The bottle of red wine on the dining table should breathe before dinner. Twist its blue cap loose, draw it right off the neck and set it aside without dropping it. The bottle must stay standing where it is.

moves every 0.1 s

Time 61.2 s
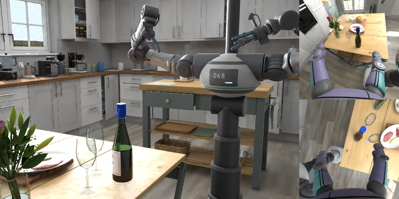C510 R502501541493588453401500515083t500450596i508549597m492549597e493503597 L575497489410543508520523595083t500550596i508451597m492451597e665498490

hold
R498502498501502499500t500504500i500496500m500496500
R496506496503505497500t500507500i500493500m500493500
R490513491505509495500t500510500i500490500m500490500
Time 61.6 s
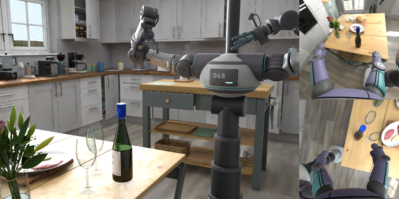C510 R501503540493590456402502520076t500455596i508543597m492543597e493503597 L575497489410543508520523595083t500550596i508451597m492451597e665498490

R484520485507513493500t500510500i500490500m500490500
R479527480509515492500t500509500i500490500m500490500
R476533478509515492500t500507500i500496500m500496500
R475536477509516493500t500506500i500496500m500496500
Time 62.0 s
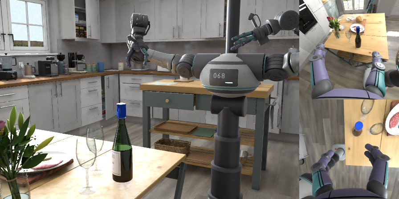C510 R492515531495595469410509542057t500466597i508534597m492534597e491503593 L575497489410543508520523595083t500550596i508451597m492451597e665498490

R476537477509516494500t500503500i500501500m500501500
R477538478509516495500t500503501i500492500m500492500
R478540479509516495500t500496500i500499500m500499500
R481539482509517496500t500499499i500498499m500498499
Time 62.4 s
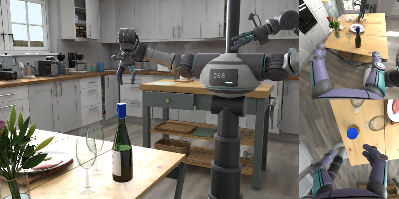C510 R482532522498599484424508564052t500467597i508530597m492530597e490501584 L575497489410543508520523595083t500550596i508451597m492451597e665498490

R486536486509517496500t500504499i500496499m500496499
R491529492509516497500t500517498i500487499m500487499
R496519496509516498500t500501500i500501500m500501500e499502482
R499510498507521498500
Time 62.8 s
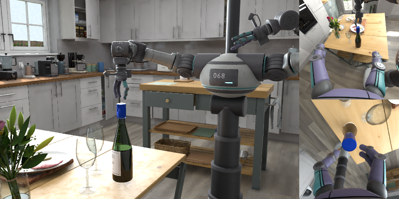C510 R479543519499600497439502580036t500476596i508524597m492524597e490501575 L575497489410543508520523595083t500550596i508451597m492451597e665498490

R500503499503529499500
R500500500501537500500i500503500m500503500
R500499501500544500500
R500499501500550500500
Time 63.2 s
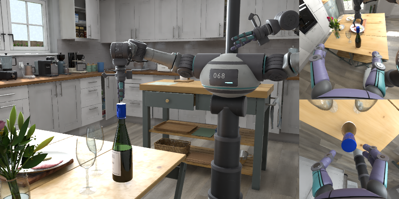C510 R479544519500600500498500600050t500469596i508530597m492530597e490500573 L575497489410543508520523595083t500550596i508451597m492451597e665498490

R501500500500553500500
R501500500500554500500
R500500500500554501500
R500499500500554501500
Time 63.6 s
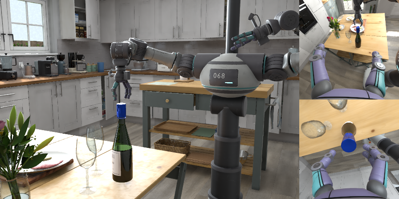C510 R479544519500600500570500571050t500469596i508530597m492530597e490499573 L575497489410543508520523595083t500550596i508451597m492451597e665498490

R500499500500554500500
R500499500499554500500
R500500500499554500500
R500500501500554500500e500500500
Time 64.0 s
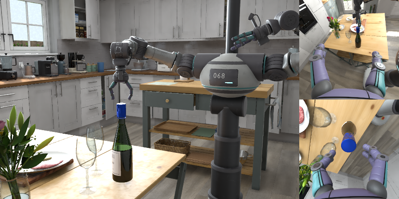C510 R479544519500600500600500509050t500469596i508530597m492530597e491497573 L575497489410543508520523595083t500550596i508451597m492451597e665498490

R500499500500554500500
R500500500500554500500
R500500500500554500500
R500500500500551500500
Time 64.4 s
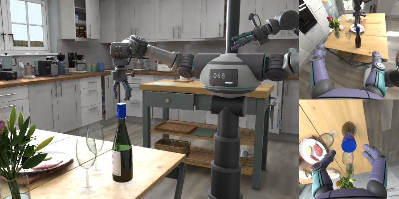C510 R479544519500600500575500434050t500469596i508530597m492530597e491497573 L575497489410543508520523595083t500550596i508451597m492451597e665498490

R500499500500546500500
R500499501500537500500
R501500501500526500500
R501500500500515500500
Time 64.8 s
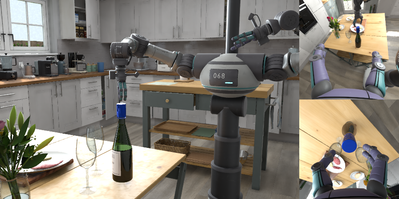C510 R479544519500600500529500404050t500469596i508530597m492530597e492495573 L575497489410543508520523595083t500550596i508451597m492451597e665498490

R500500500500506500500
hold
hold
R500500500
R499504500
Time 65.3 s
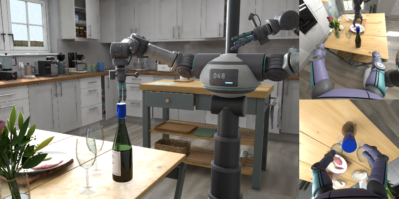C510 R479544519500600500524500403050t500469596i508530597m492530597e492495572 L575497489410543508520523595083t500550596i508451597m492451597e665498490

R498509500
R499517500
R500524500t500502500i500498500m500498500
R500521500t500505500i500495500m500495500
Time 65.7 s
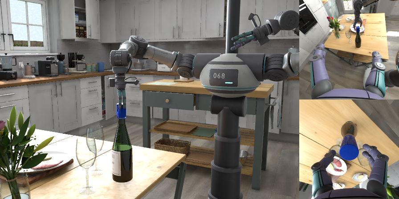C510 R478552519500600500524500403048t500470596i508529597m492529597e491497572 L575497489410543508520523595083t500550596i508451597m492451597e665498490

R500514500
R500508500t500504500i500495500m500495500
Rt500504500i500495500m500495500
Rt500505500i500495500m500495500
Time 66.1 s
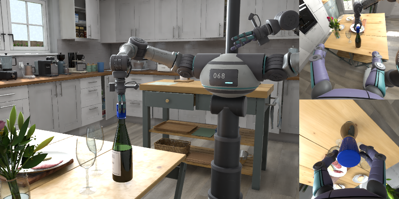C510 R478555518500600500524500403037t500475596i508523597m492523597e491499571 L575497489410543508520523595083t500550596i508451597m492451597e665498490

R501500500t500505500i500495500m500495500
Rt500505500i500495500m500495500
Rt500505500i500495500m500495500
Rt500500499i500499500m500495500
Rt500503499i500498499m500498499
Rt500508498i500495499m500496499
Rt500509498
Rt500510498i500494499m500494499
R500501500t500512497i500491498m500492498
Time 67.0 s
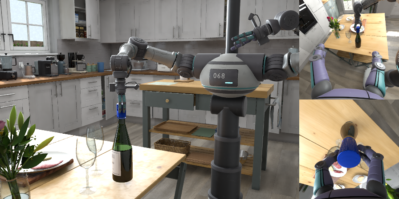C510 R479555518500600500524500403029t500479596i508520597m492519597e491499571 L575497489410543508520523595083t500550596i508451597m492451597e665498490

R500503500500499500500m500491498
R500503500500492500500t500512497i500490498
R500503500500485500500
R500503500500481500500i500491498
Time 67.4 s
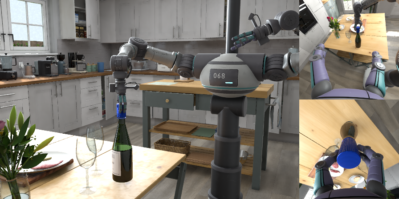C510 R479556518500600500532500405028t500479596i508519597m492518597e490499571 L575497489410543508520523595083t500550596i508451597m492451597e665498490

R500503501500480500500
R500503501501480500500
R500503500501480500500
R499501500500480500500
